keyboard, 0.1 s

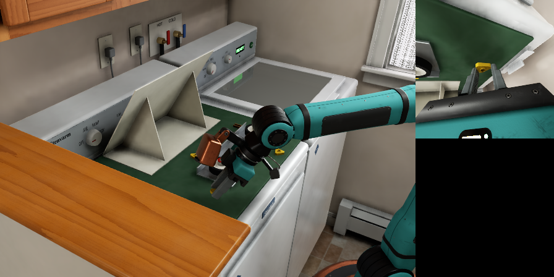R 45 665 874, -56 83 -2, 4 0 -100, 29. Camera 743, 2 51 86, 100 -3 0

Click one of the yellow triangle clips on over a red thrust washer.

> d3 r5 w21 x28
